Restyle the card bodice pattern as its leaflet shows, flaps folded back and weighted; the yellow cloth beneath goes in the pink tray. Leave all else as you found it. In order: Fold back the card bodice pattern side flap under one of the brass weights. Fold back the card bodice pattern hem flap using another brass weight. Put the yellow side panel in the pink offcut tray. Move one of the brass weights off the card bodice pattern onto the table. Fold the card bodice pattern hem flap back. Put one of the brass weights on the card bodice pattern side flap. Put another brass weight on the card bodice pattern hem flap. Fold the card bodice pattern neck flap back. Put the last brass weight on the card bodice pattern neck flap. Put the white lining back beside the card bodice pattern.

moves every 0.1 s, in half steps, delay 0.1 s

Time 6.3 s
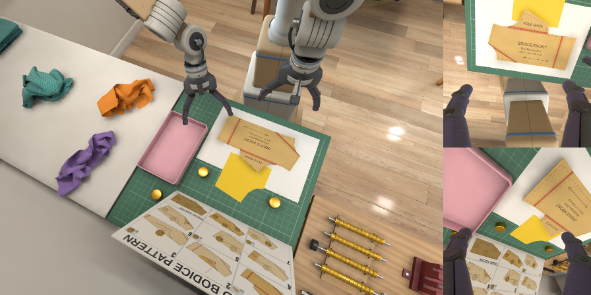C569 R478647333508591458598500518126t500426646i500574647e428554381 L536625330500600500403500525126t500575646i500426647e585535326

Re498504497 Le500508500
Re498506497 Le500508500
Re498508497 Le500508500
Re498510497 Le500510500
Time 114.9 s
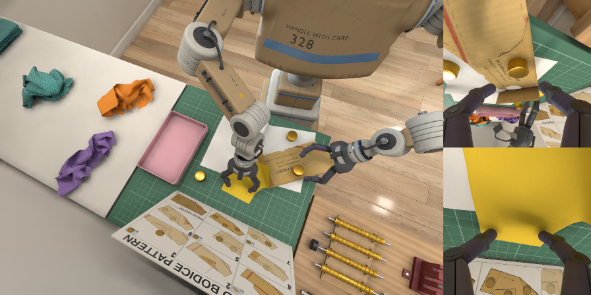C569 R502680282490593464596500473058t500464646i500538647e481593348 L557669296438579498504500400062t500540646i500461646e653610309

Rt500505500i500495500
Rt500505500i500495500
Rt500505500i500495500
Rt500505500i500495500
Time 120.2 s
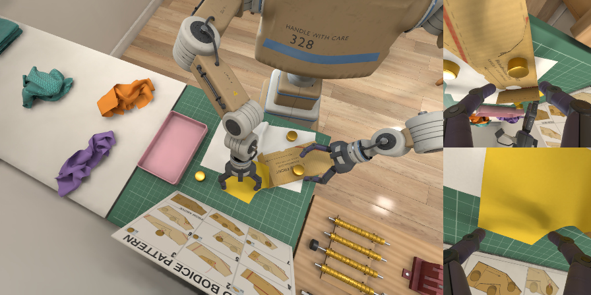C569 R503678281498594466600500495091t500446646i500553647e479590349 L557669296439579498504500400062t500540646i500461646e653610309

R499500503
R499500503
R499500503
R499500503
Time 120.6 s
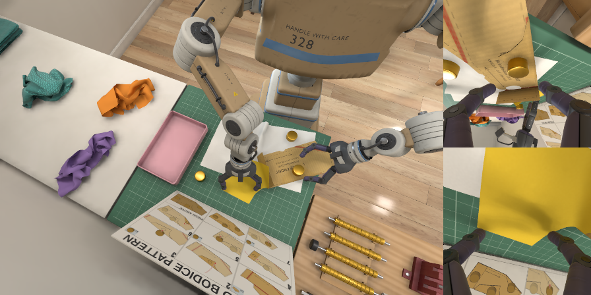C569 R503678281498594466600500495091t500446646i500553647e479590349 L557669296439579498504500400062t500540646i500461646e653610309

R499500503
hold
hold
R502502503
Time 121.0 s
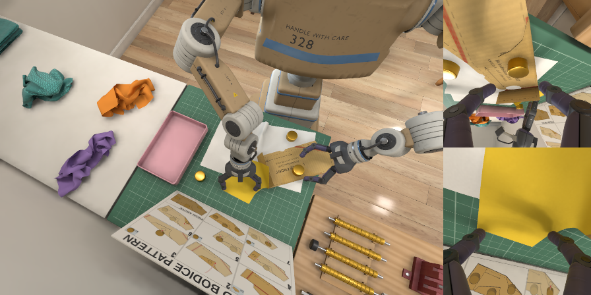C569 R503679281498594466600500495091t500446646i500553647e479591349 L557669296439579498504500400062t500540646i500461646e653610309

R502506503
R499506503
hold
R499498503
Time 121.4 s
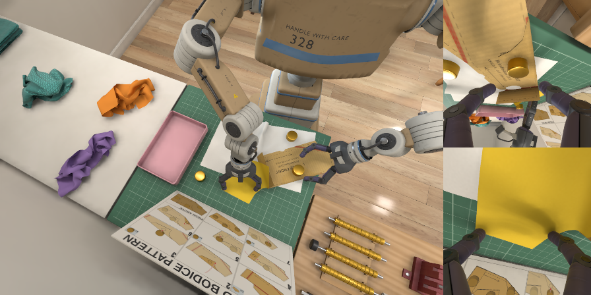C569 R503680281498594466600500495091t500446646i500554647e479592349 L557669296439579498504500400062t500540646i500461646e653610309

Ri500499500
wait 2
Rt500513500i500488500
Rt500512500
Rt500510500i500488500
Rt500504500i500495500
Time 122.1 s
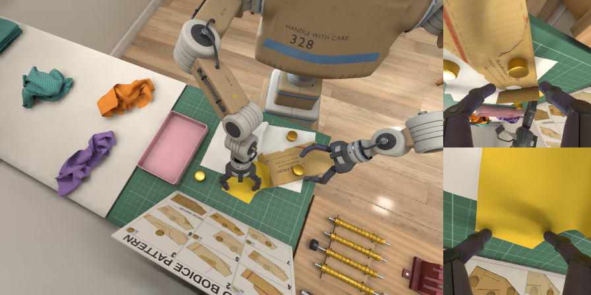C569 R503680281499594466600500495072t500457646i500545646e479592349 L557669296439579498504500400062t500540646i500461646e653610309

Rt500503500i500495500
Rt500504500i500495500
hold
Rt500501500i500497500
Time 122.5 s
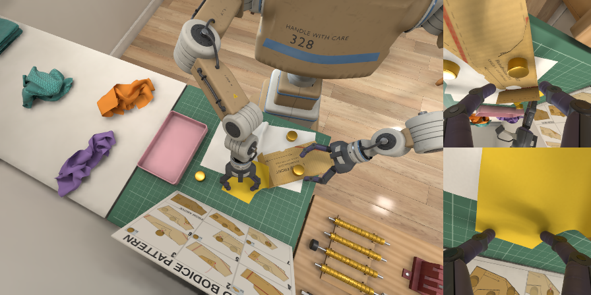C569 R503680281499594466600500495064t500461646i500541646e479592349 L557669296439579498504500400062t500540646i500461646e653610309

Rt500505500i500492500
Rt500507499i500489499
Rt500507499i500489499
Rt500497500i500501500
Rt500495501i500506501
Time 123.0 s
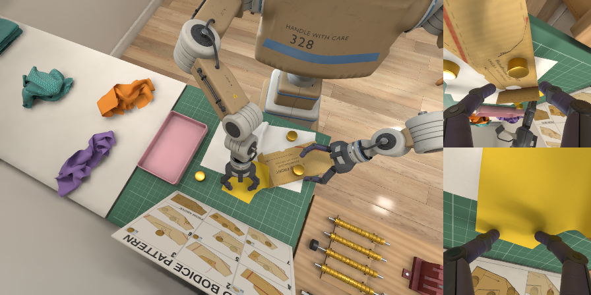C569 R503680281498594466600500495046t500468645i500531646e479592349 L557669296439579498504500400062t500540646i500461646e653610309

Ri500508501
Ri500507501
Ri500506501
hold
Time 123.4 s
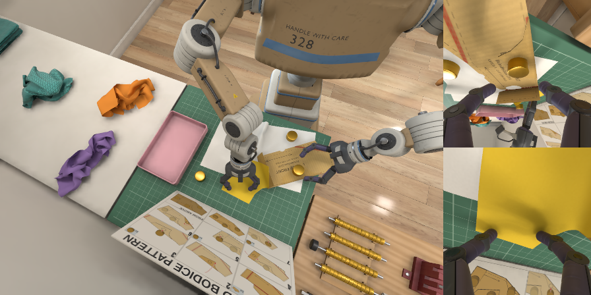C569 R503680281498594466600500495058t500463646i500537647e479591349 L557669296439579498504500400062t500540646i500461646e653610309

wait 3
R502500503
R505500504
R511500505
R514500507
R514500507i500502500
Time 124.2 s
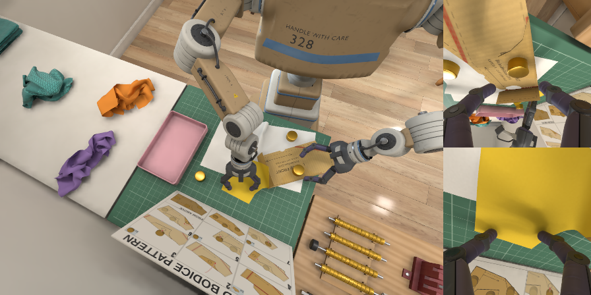C569 R504680281499594465600500495058t500463646i500538647e480591349 L557669296439579498504500400062t500540646i500461646e653610309

R514500507
R514500507
R513500506
R513500506
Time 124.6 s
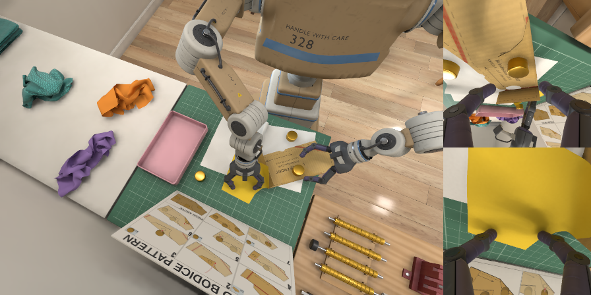C569 R507680282499594465600500495059t500462646i500538647e481591348 L557669296439579498504500400062t500540646i500461646e653610309

hold
hold
hold
Ri500501501
R498494504t500486500i500515500
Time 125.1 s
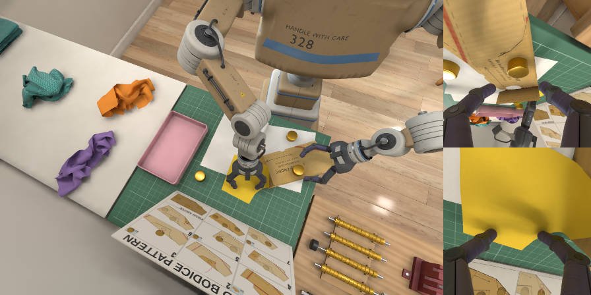C569 R508680282499594465600500495059t500462646i500538647e481591348 L557669296439579498504500400062t500540646i500461646e653610309

R489486505501498502500t500482499i500519499
R483482504501488502500t500487499i500517499
R486486507500476500500t500496500i500505500
R488492511500466500500i500498500
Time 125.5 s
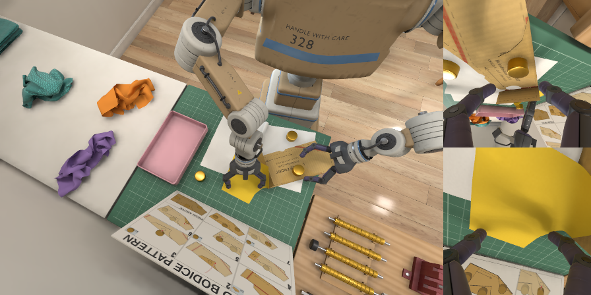C569 R506678283501594466600500503092t500447646i500555646e478590350 L557669296438579498504500400062t500540646i500461646e653610309

R488494515500462500500t500501500
R490494514500462500500t500501500
R490494514499462498500
R490496514499462498500
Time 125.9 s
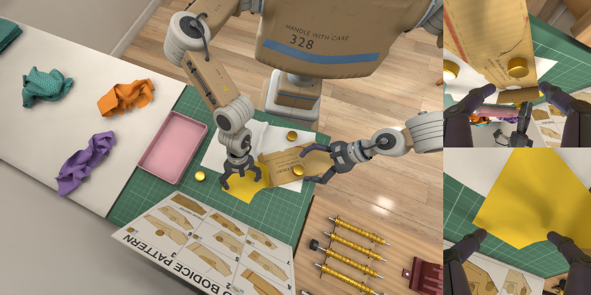C569 R504677285510594467595500531087t500448646i500552646e472589353 L557669296438579498504500400062t500540646i500461646e653610309

R490496514500464500500e487494509
R492496513500464500500e492494506
R492494513500464500500e493496504
R490494514500462500500e493500504
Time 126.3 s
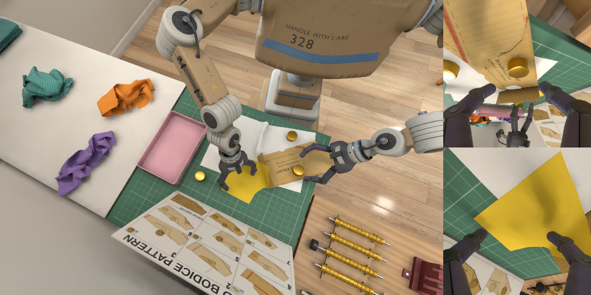C569 R502677288518594471584500554087t500448646i500552646e469587355 L557669296438579498504500400062t500540646i500461646e653609309

R490496514500462500500e489508505
R492496513500464500500e491514501
R492496513500464500500e499508498
R492494513500462500500e505502497
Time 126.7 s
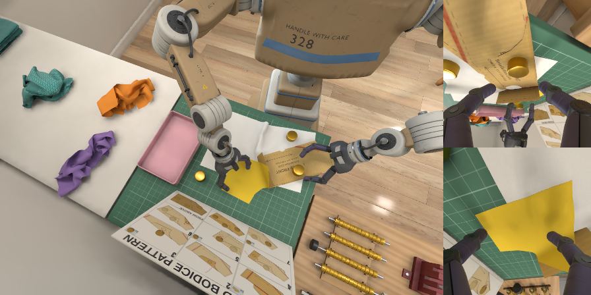C569 R500676290525594476569501572087t500448646i500552646e467588356 L557669296439579498504500400062t500540646i500461646e653609309

R492496513500462500500e502510496
R491496511500464500500
R492500513500466500500
R493504512500472500500
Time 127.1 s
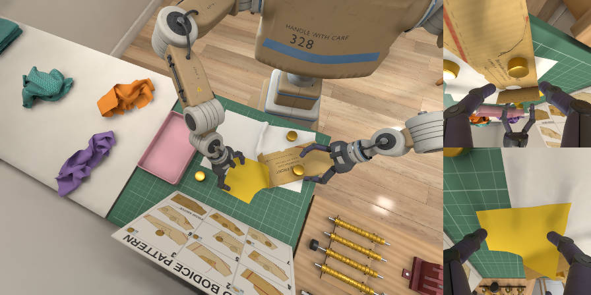C569 R498676292530594483547500588087t500448646i500552646e466588356 L557669296439579498504500400062t500540646i500461646e653610309

R497512509e507518493
R499512506500496500500e503524493
hold
R501498502
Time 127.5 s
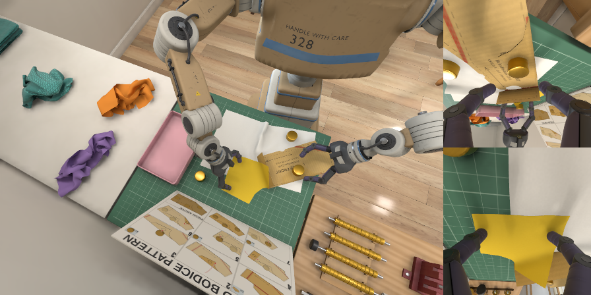C569 R498678293532594487538500592087t500448646i500552646e467591356 L557669296439579498504500400062t500540646i500461646e653610309

hold
hold
hold
R499502503
R501506502
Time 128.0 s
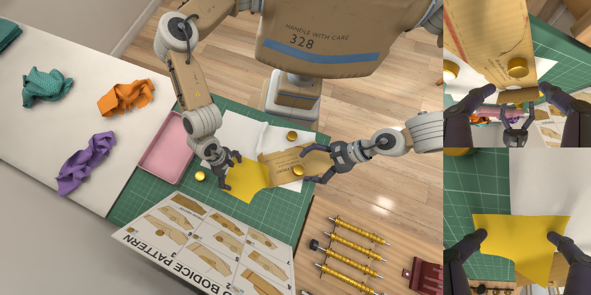C569 R498679293532594486538500592087t500448646i500552646e467591356 L557669296439579498504500400062t500540646i500461646e653609309

R501506502
hold
R501498504
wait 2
Ri500499501
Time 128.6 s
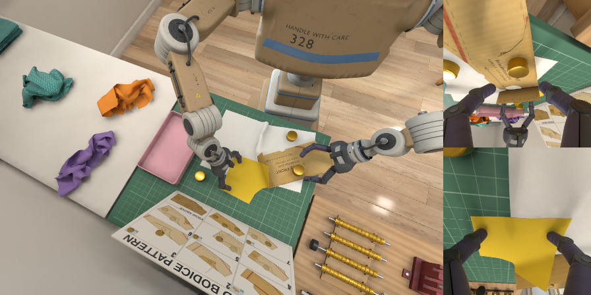C569 R498680293532594487538500592086t500448646i500551647e467592355 L557669296439579498504500400062t500540646i500461646e653609309

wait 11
Ri500500499
hold
hold
hold
Rt500506500i500493500
Rt500512500i500487501
Ri500486501
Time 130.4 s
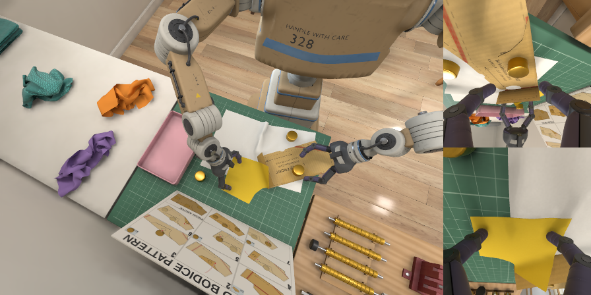C569 R498680293532594487538500592081t500451646i500549646e467592355 L557669296439579498504500400062t500540646i500461646e653609309

Rt500508500i500487501
Ri500495500
Rt500503500i500495500
Rt500504500i500495500
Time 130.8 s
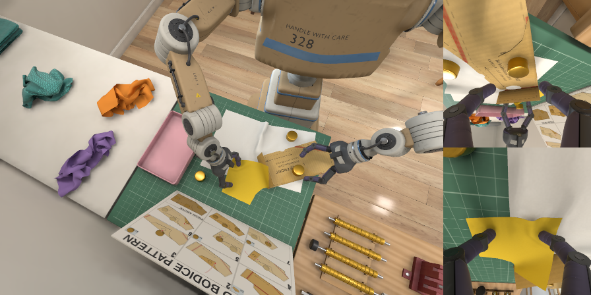C569 R498680293532594487538500592061t500461646i500539647e467592355 L557669296439579498504500400062t500540646i500461646e653609309

Rt500504499i500492499
Rt500513498i500479496
Rt500521495i500467491
Rt500498501i500502501
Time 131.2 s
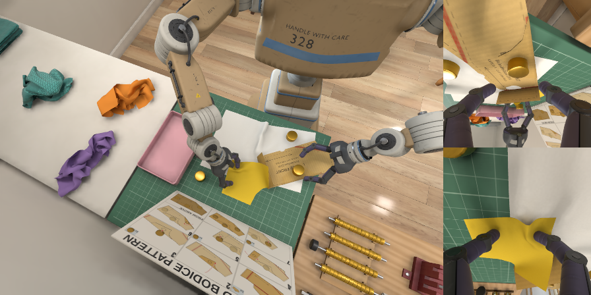C569 R498680293532594487538500592030t500474644i500521643e467592355 L557669296439579498504500400062t500540646i500461646e653610309

Rt500491502i500513503
hold
Rt500494501
Rt500498500i500505501
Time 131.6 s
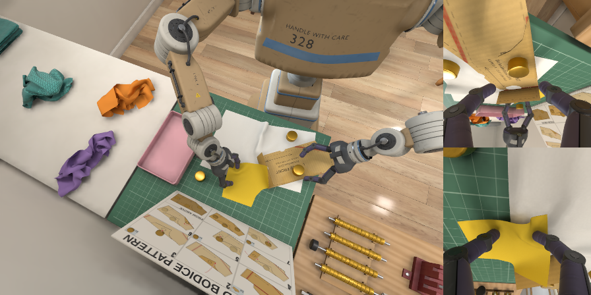C569 R498680293532594486538500592050t500465646i500532646e467592356 L557669296439579498504500400062t500540646i500461646e653609309

Ri500505501
hold
Ri500505501
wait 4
Ri500504500
hold
hold
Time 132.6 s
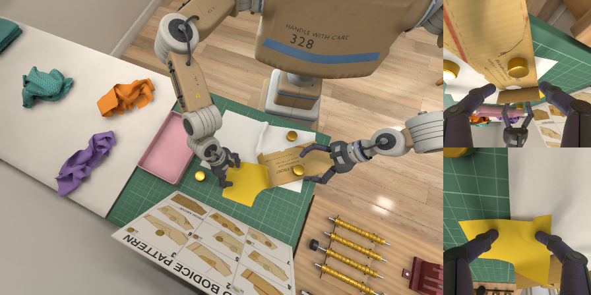C569 R498680293532594487538500592053t500465646i500535646e467592355 L557669296439579498504500400062t500540646i500461646e653609309

Ri500503501
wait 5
Ri500502501
hold
R501500502500500500500
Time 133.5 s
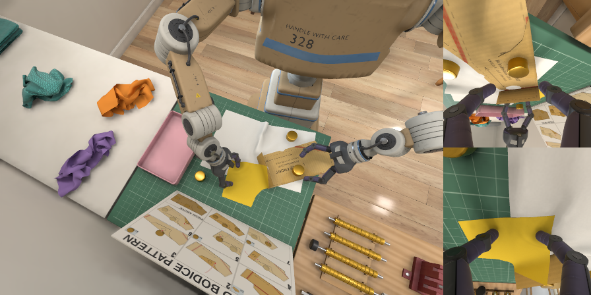C569 R498680293532594487538500592053t500465646i500535647e467592355 L557669296439579498504500400062t500540646i500461646e653609309

R501500502503500501500
hold
R501500502502500499500i500501500
hold
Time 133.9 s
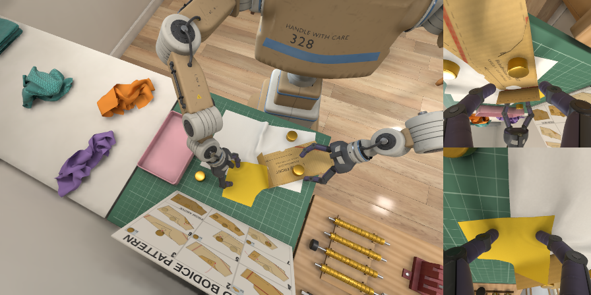C569 R498680293532594488538499592053t500465646i500535647e468592355 L557669296439579498504500400062t500540646i500461646e653609309

hold
Ri500499499
Rt500502500i500497499
Rt500505501i500495500
Rt500505500i500495500
Rt500505500i500495500
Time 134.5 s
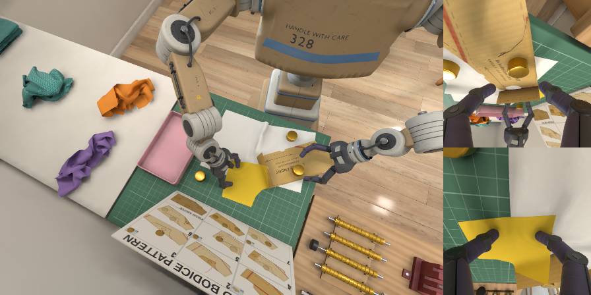C569 R498680293532594488538499592051t500466646i500533646e468592355 L557669296439579498504500400062t500540646i500461646e653609309

Rt500506500i500495500
Rt500505500i500495500
Rt500505500i500495500
Rt500506500i500495500
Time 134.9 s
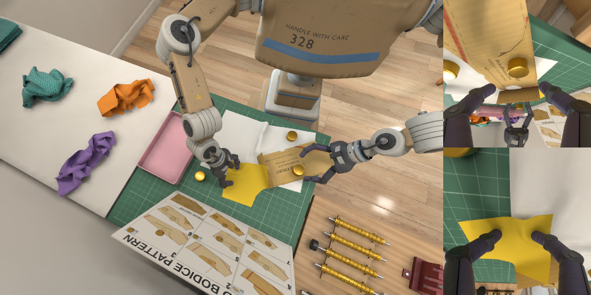C569 R498680293532594488538499592039t500471646i500527647e468592355 L557669296439579498504500400062t500540646i500461646e653609309

Rt500506500i500495500
Rt500506500i500495500
Rt500506500i500495500
Rt500506499i500495500
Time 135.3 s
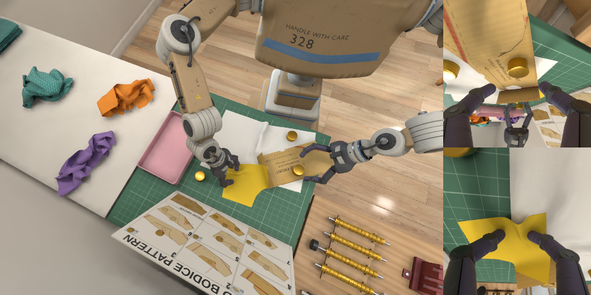C569 R498680293532594488538499592029t500476646i500521646e468592355 L557669296439579498504500400062t500540646i500461646e653609309

Rt500506499i500495500
Rt500506500i500495500
Ri500495500
Rt500505500i500495500
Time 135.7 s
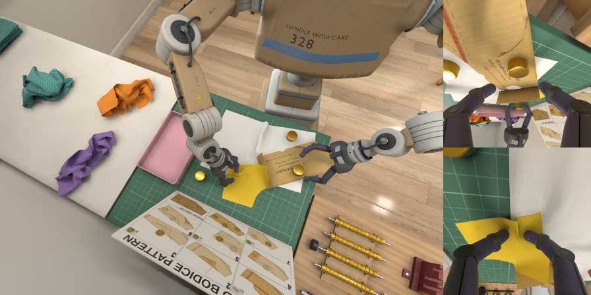C569 R498680293532594488538499592017t500482646i500516647e468592355 L557669296439579498504500400062t500540646i500461646e653609309

Rt500506500i500495500
Rt500506500i500495500
Rt500505500i500495500
Rt500506500i500495500
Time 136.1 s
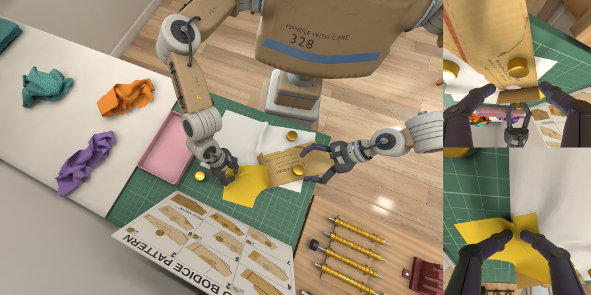C569 R498680293532594488538499592008t500487646i500511647e468592355 L557669296439579498504500400062t500540646i500461646e653609309

Rt500506500i500495500
Rt500506500i500495500
Rt500506500i500494500
Rt500508499i500493499
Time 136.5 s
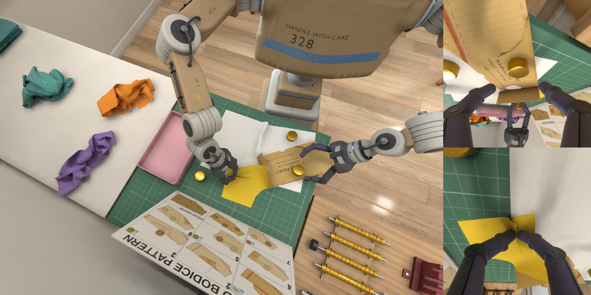C569 R497679293532594488538499592000t500491647i500507648e468592355 L557669296439579498504500400062t500540646i500461646e653609309

Rt500505498i500494498
Rt500515493i500481491
Rt500523488i500470482
Rt500527485i500465477
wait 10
R503496505
R502488506
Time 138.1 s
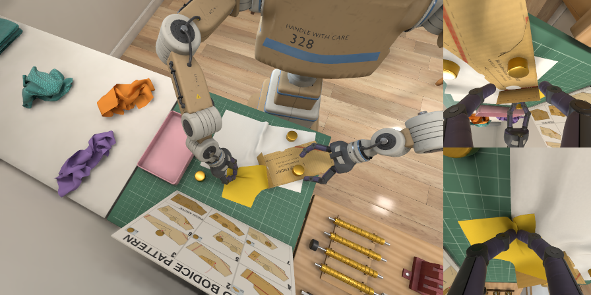C569 R498679293532594488538498592000t500492648i500506648e468592355 L557669296439579498504500400062t500540646i500461646e653610309

R501478504
R499468506t500521489i500472484
R494464506t500515493i500481491
R489462509
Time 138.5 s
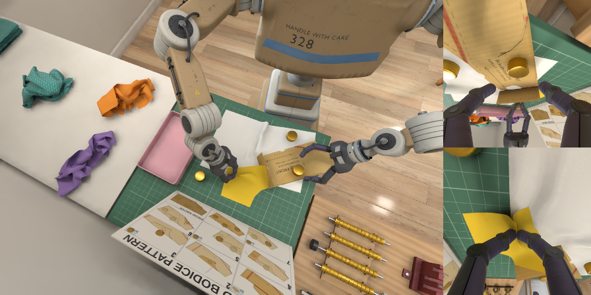C569 R497674293532594488538498592000t500492648i500506648e467589356 L557669296439579498504500400062t500540646i500461646e653609309

R487460509
R488464508
R493476507
hold
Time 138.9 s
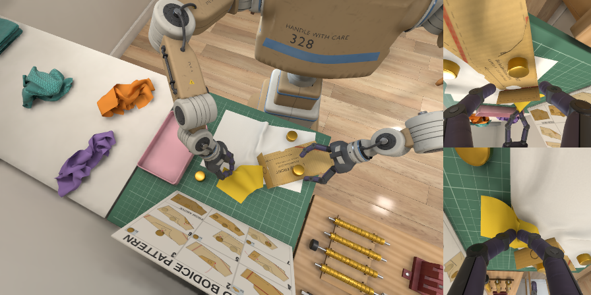C569 R495668295533594488538498592000t500491648i500506648e465585358 L557669296439579498504500400062t500540646i500461646e653609309

hold
hold
hold
hold
R502498503
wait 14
R497468509501510502500
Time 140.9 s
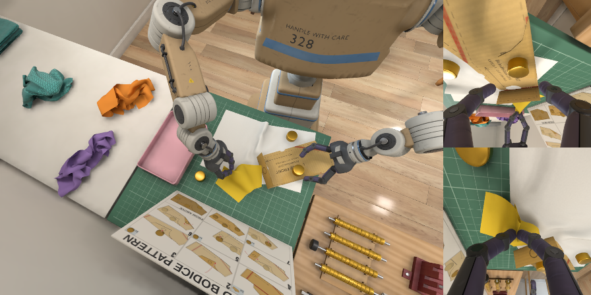C569 R495668295533594488538498592000t500491648i500506648e465585358 L557669296439579498504500400062t500540646i500461646e653609309

R490438517502520503500
R482418524502524503500t500517492i500479489
R475416527503526505500t500519491i500476487
R462420533503528505500t500521490i500473485
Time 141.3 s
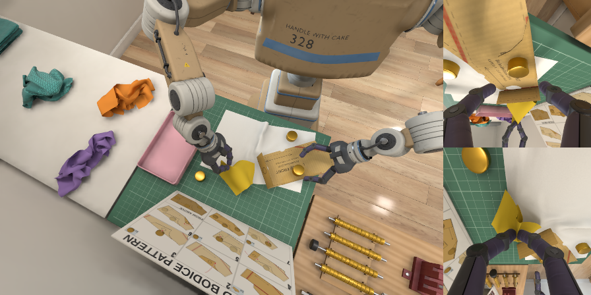C569 R492658297530594486549498587000t500492648i500506648e463579363 L557669296439579498504500400062t500540646i500461646e653609309

R445428540505530504500t500523488i500470483
R427444546505532504500t500525486i500468480
R415458550506532506500t500526485i500465478e475476548
R408470552506534506500e475482548
